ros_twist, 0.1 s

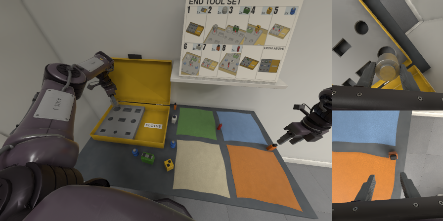R 589 -398 133, 0 0 -100, 38 -92 0, 50. L 544 589 115, 0 0 -100, 52 85 0, 47. Base. Head 22 45. Camera 133 31 608, 65 26 -71, 37 -93 0

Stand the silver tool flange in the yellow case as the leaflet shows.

right_twist: {linear: {x: 0.000, y: 0.000, z: 0.000}, angular: {x: 0.00, y: 0.00, z: 0.00}}
right_gripper: {position: 0.050}
left_twist: {linear: {x: -0.009, y: -0.002, z: -0.050}, angular: {x: 0.00, y: 0.01, z: 0.04}}
left_gripper: {position: 0.037}
cmd_vel: {linear: {x: 0.000, y: 0.000}, angular: {z: 0.00}}
head: {pan: 0.00, tilt: 0.00}
